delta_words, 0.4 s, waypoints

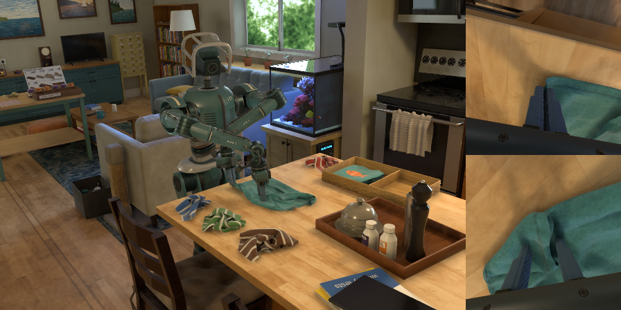R 84 822 1776, 7 99 -8, -19 9 98, 34. L -40 810 1928, 13 97 -20, 81 2 58, 3. Base. Camera 843, -2 33 94, 100 5 0

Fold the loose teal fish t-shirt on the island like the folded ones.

R up 4 cw 1 close 14 L left 1 away 1 open 1 B500500500
